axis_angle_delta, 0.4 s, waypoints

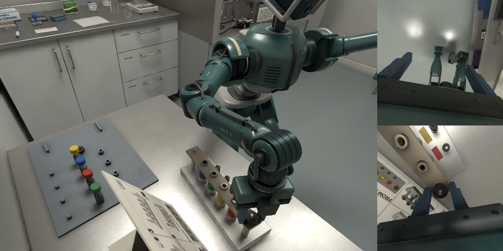R 570 -415 121, 0 -1 -100, 21 98 -1, 38. L 377 177 289, 0 0 -100, 0 -100 0, 110. Base. Camera 775 -654 606, -72 28 -63, 35 94 3

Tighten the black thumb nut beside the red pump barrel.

right position: 0.0 -0.1 0.1; rotation: 0.05 -0.05 -1.00 0.2; gripper: 0.0
left position: 0.0 0.0 0.0
base: 0.0 0.0 0.0
